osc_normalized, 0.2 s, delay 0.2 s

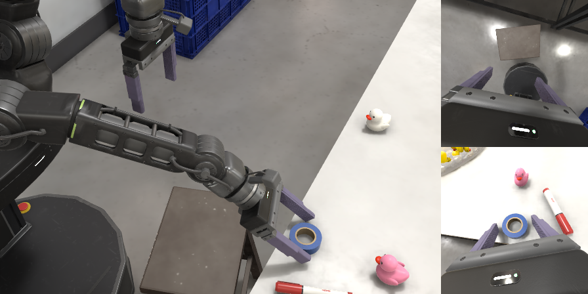R 792 145 796, 68 23 -69, 31 -95 -1, 86. L 394 242 931, 0 0 -100, 0 -100 0, 110. Camera 941 -417 1623, -35 60 -72, 87 49 -2

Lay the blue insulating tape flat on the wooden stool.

[0.000, 0.000, 0.000, 0.000, 0.000, 0.000, 0.13, 0.000, 0.000, 0.000, 0.000, 0.000, 0.000, -1.00]
